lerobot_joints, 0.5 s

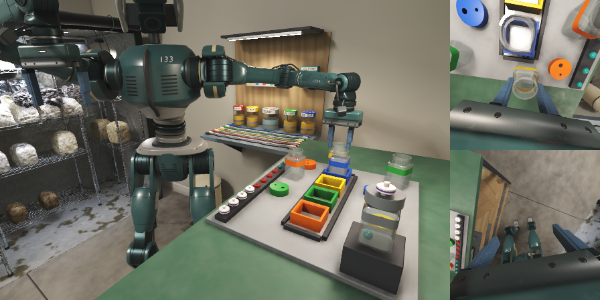R joints 114 36 -88 106 -66 100 -108, 398 -124 316, 0 0 -100, 0 -100 0, 110. L joints 101 128 -100 101 -96 89 -65, 144 638 105, 1 0 -100, -62 -78 -1, 46. Torso joints 439. Base. Camera 973 294 390, -94 -6 -34, -5 100 -3
{"right_j1.pos": 114.3, "right_j2.pos": 36.5, "right_j3.pos": -87.8, "right_j4.pos": 105.5, "right_j5.pos": -66.4, "right_j6.pos": 100.3, "right_j7.pos": -108.3, "right_grip.pos": 100, "left_j1.pos": 100.7, "left_j2.pos": 127.5, "left_j3.pos": -100.4, "left_j4.pos": 100.7, "left_j5.pos": -96.5, "left_j6.pos": 88.7, "left_j7.pos": -64.8, "left_grip.pos": 42, "t1.pos": 439.0, "forward.pos": 0.0, "left.pos": 0.0, "turn_left.pos": 0.0}

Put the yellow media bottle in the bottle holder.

{"right_j1.pos": 114.4, "right_j2.pos": 36.5, "right_j3.pos": -87.7, "right_j4.pos": 105.4, "right_j5.pos": -66.3, "right_j6.pos": 100.5, "right_j7.pos": -108.4, "right_grip.pos": 100, "left_j1.pos": 98.7, "left_j2.pos": 126.8, "left_j3.pos": -90.0, "left_j4.pos": 101.2, "left_j5.pos": -93.5, "left_j6.pos": 97.1, "left_j7.pos": -64.3, "left_grip.pos": 36, "t1.pos": 437.3, "forward.pos": -0.1, "left.pos": 0.1, "turn_left.pos": 0.0}
